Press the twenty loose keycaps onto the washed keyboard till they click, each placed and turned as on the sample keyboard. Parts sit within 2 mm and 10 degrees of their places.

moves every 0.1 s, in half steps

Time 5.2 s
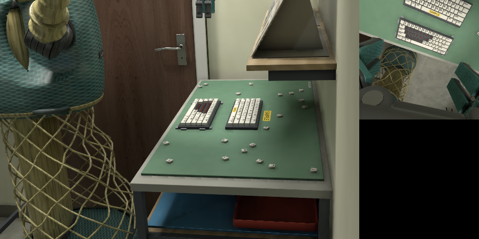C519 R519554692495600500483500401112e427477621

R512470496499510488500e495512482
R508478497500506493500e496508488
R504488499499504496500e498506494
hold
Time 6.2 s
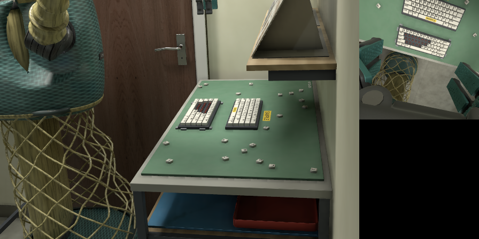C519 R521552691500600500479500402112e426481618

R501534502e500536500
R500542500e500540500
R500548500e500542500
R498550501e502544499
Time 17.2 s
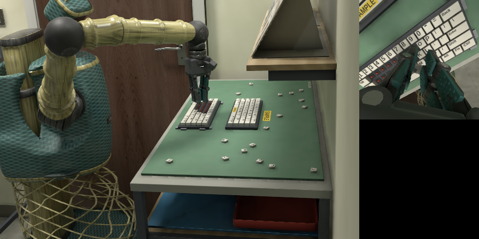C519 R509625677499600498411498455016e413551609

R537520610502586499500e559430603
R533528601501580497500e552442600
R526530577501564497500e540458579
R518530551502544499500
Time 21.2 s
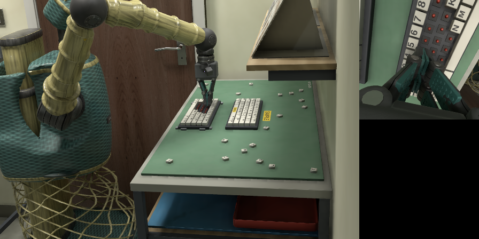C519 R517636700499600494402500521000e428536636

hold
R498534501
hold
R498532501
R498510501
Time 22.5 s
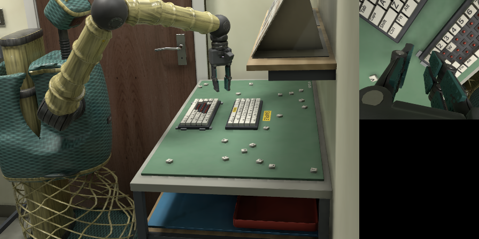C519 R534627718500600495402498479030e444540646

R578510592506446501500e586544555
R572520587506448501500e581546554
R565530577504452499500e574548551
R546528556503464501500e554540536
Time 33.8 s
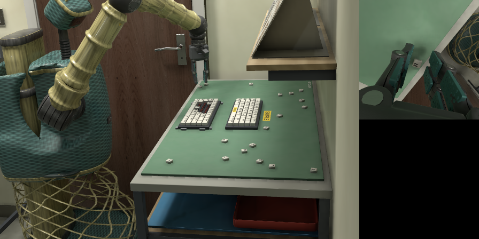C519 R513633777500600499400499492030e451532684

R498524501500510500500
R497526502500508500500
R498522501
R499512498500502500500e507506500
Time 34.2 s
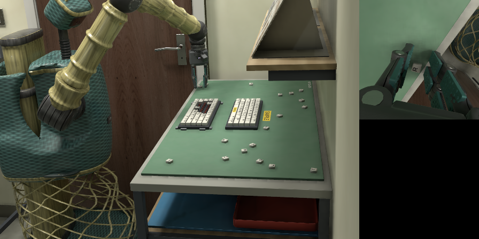C519 R512639777500600499400500498030e451532687

R500504500
R500502500
hold
R500500500500500500481
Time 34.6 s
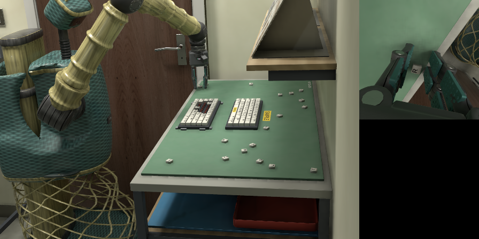C519 R512640777500600499400500499030e452532686

hold
hold
hold
hold
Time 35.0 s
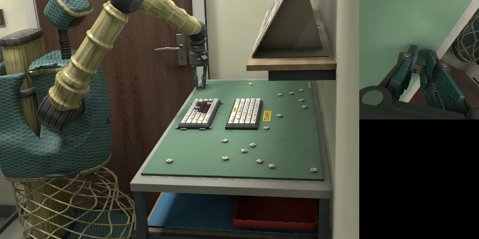C519 R512640777500600499400499499016e452532686

R498500501500500500494
hold
hold
hold
R501484497
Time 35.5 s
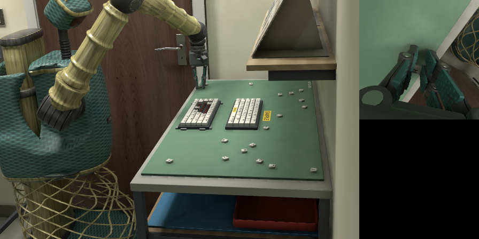C519 R512640777500600499400499499016e452532686

R502468492
R501454470500502500500e478490469
R504450442500504500500e471488447
R505452412500508500500e463488426
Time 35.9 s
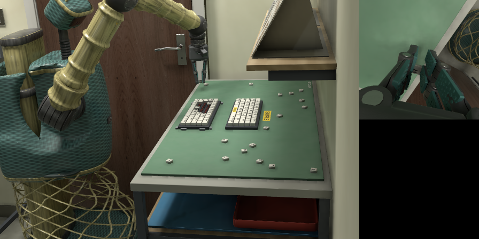C519 R513631770500600499400500500016e447530680

R505460395500508500500e459492416
R505476387498508501500e459498416
R505490385498508501500e463504418
R505498385498508501500e464506420
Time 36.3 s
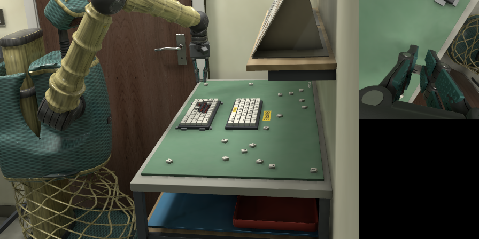C519 R513625750499600500400499506016e438530661

R505498385498510501500e463510421
R505500385497510499500e463512426
R505502387497508499500e462514427
R505504387497508499500e461518430
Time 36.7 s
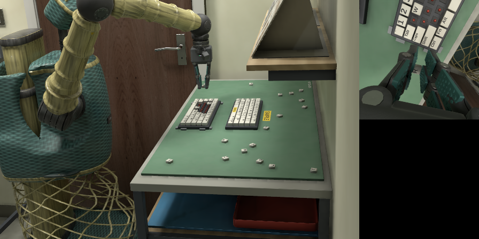C519 R514625722499600500401499513016e430532644

R507508386498508501500e462522431
R507518391498508501500e469524437
R506526399500508500500e473522443
R504530424497506499500e482518459
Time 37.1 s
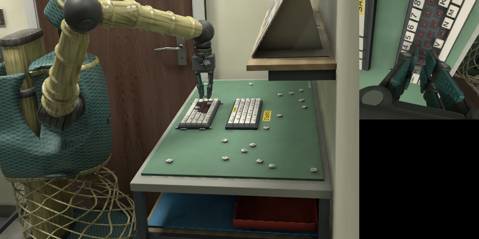C519 R515629698499600500402499519016e423538629

R503530452497504499500
R501526477
R500520493
R498512501
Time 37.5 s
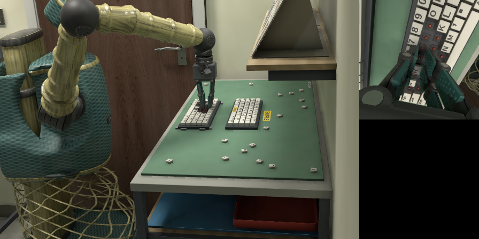C519 R515635691499600499402499521016e422540626

R499508503
hold
hold
R500500500500500500510
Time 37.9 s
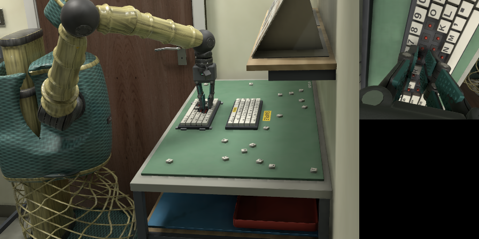C519 R515636691499600499402499521016e422540626

hold
R501500502500500500503
hold
hold
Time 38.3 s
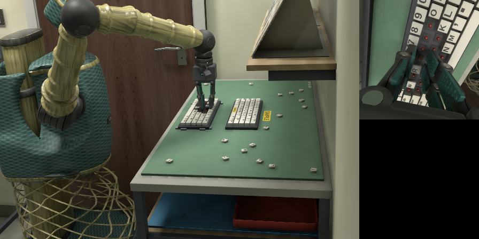C519 R515635691499600499402499521022e422540626

R500496500
R500490500498500501504
R498490497492500503500
R498492494487500502500e505486521
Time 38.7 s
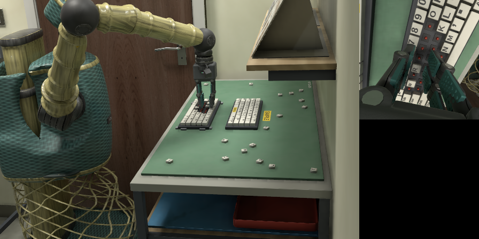C519 R515634691498600497402499521026e422539628

hold
R499500498496500501500
hold
hold
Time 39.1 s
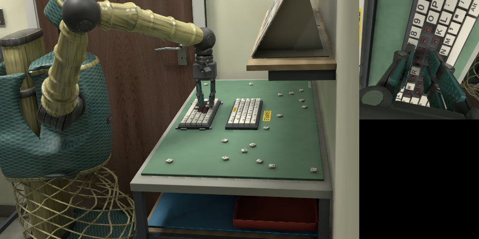C519 R515634690498600492402500521026e423537630

hold
hold
R501500502500500500474
hold
hold
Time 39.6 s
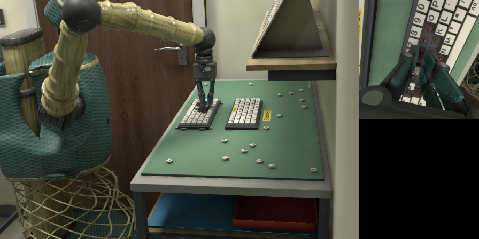C519 R515634690498600492402499521002e423537630

hold
R498502501
R498508501
R500516500
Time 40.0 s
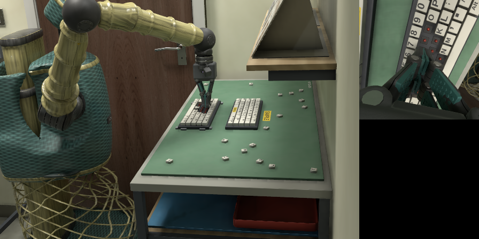C519 R515634690498600492402500521000e423538630

R500522500
R500524500
R500532500
R500536500e515512497
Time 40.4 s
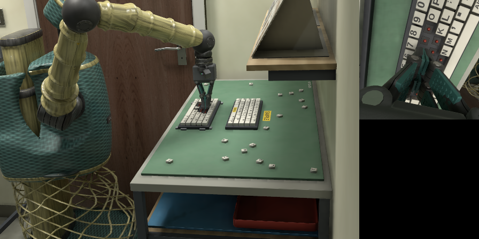C519 R515636690499600493402500521000e423538630

Re516512499
hold
hold
R500504500
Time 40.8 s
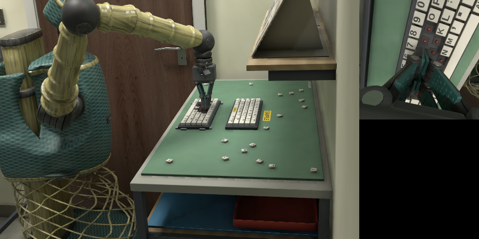C519 R515636690499600494402501521000e423539628

R498474501495500503524
R500452514497494502500e493486515
R501444536500486500500e503488515
R506460569500474500500e520488530
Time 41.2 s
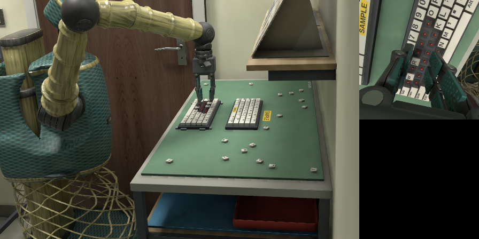C519 R515628694498600493401499516030e422537631

R509474598500466500500e538490544
R509488615503462501500e551494552
R510494620503460501500e555498555
R508500621503458501500e559502557
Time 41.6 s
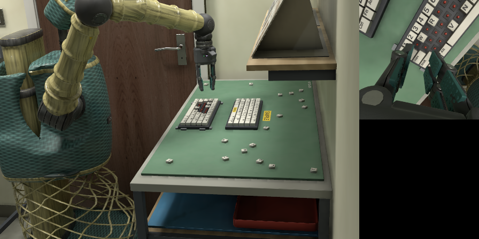C519 R517624717500600494401499489030e432535642

R507502624503458501500e559504561
R509500625504458499500e559506564
R509502625506460501500e558510567
R507502624504460502500e559514568
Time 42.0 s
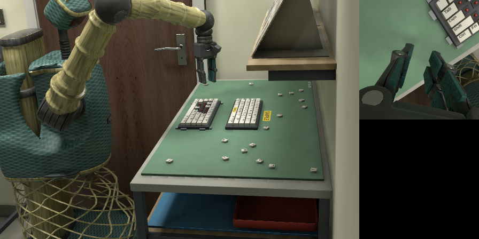C519 R519624744500600496409499459030e445536656

R507502624503458501500e560518573
R509510625504458499500e559522576
R507522624506460501500e559526578
R508532614504462502500e558532577
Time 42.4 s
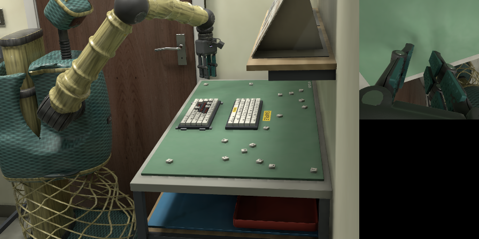C519 R521627770500600497426498433030e458540673

R508538599503466501500e552534569
R504532570503476501500e537528547
R503520539503486501500
R501506516502494499500
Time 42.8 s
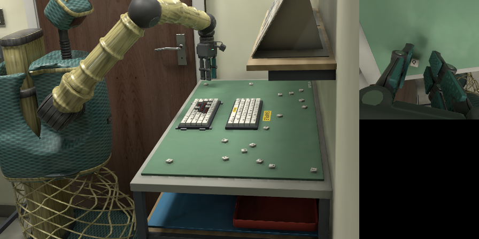C519 R522633786499600498440498420030e467546685

hold
R500500500
hold
hold
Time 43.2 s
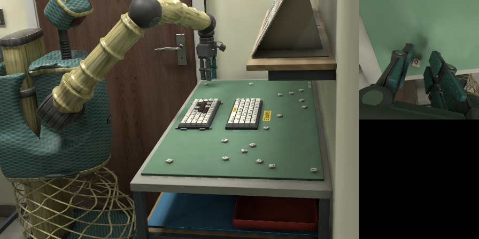C519 R522633787500600499441499420030e467546685

hold
R500508500
R500518500
R500526500
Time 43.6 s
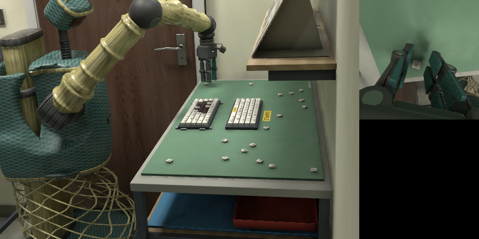C519 R523636787500600499441499420030e467546685

R500526500
R500520500e509510496
R499512498e507508495
hold
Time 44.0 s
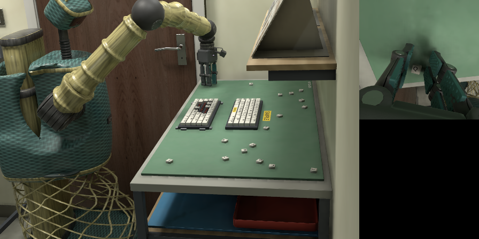C519 R523640787500600499441499420030e469548685

R498500501500498500500
R499500503500498500481
R500502500500500500500
hold
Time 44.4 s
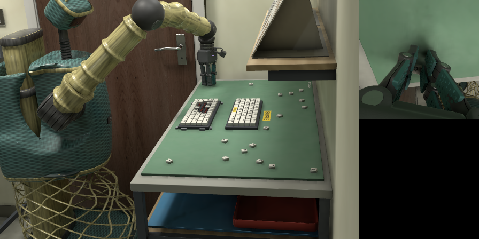C519 R522640787500600499441499419016e469548685

hold
hold
R500500500500500500494
hold
hold
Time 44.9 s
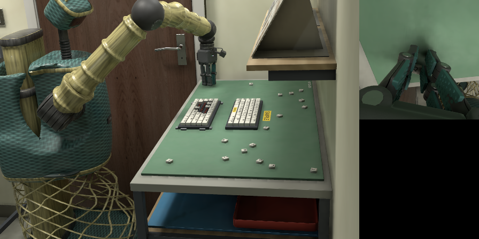C519 R522640787500600499441499419016e469548685

R500484500
R500468493500498500500
R501454466500494500500e485490464
R503450437500490500500e481492438
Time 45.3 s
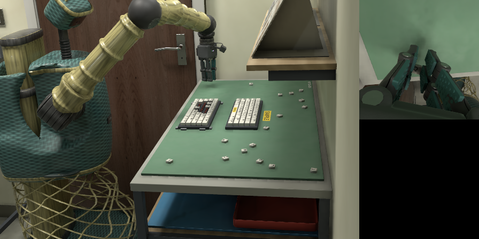C519 R523633782500600499444499417016e466546682

R504454407500486500500e474496413
R502462390500482500500e470502399
R502476380498482501500e469510395
R503490377498482501500e470516397
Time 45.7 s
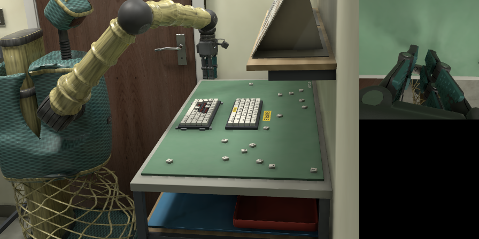C519 R523626761500600499453500412016e460547661

R504498378498482501500e468520398
R504500378498482501500e466524402
R503504377498482501500e463528404
R504508378498482501500e463532407
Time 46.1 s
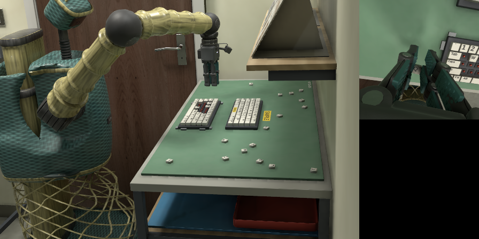C519 R523626731499600500467499406016e452552639

R503516384498482501500e464536413
R502526394498484501500e468538422
R503530420497488499500e477532443
R501530448497490499500
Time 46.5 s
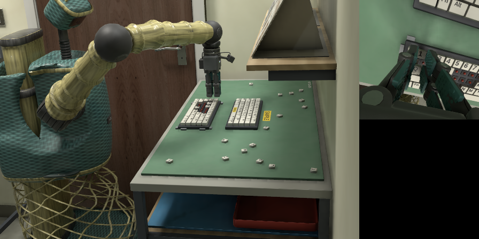C519 R523631712499600500477499403016e446560622

R500526476
R500518493500498500500
R500512500
R501506502
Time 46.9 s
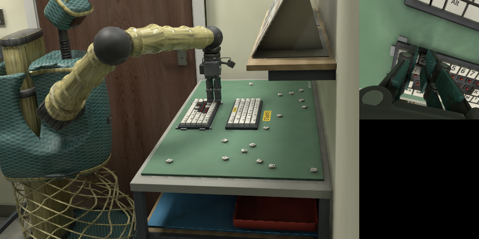C519 R523635709499600499480499402016e445562620

R501502502
hold
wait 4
R498500501500500500510
hold
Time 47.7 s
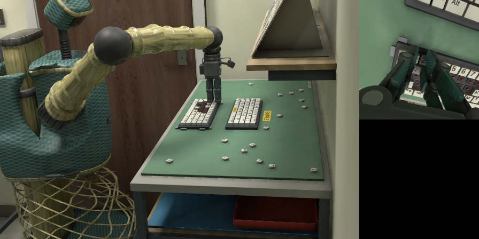C519 R523636709499600499479499402016e445562620

R500500500500500500506
hold
hold
R500496500
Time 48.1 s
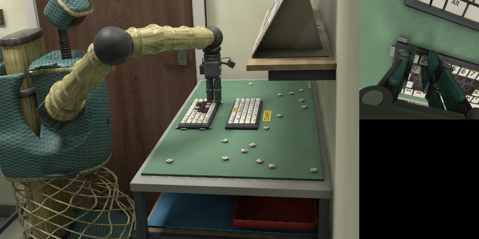C519 R523636709499600499479499402022e445562620

R500492500499500498504
R503490501498500494500
R506492501498500487500
R506496501498500489500
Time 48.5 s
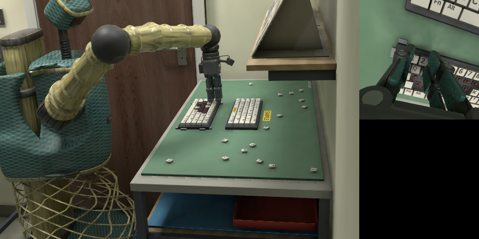C519 R524634709505600498479499402026e443561620

hold
hold
R500498500
hold
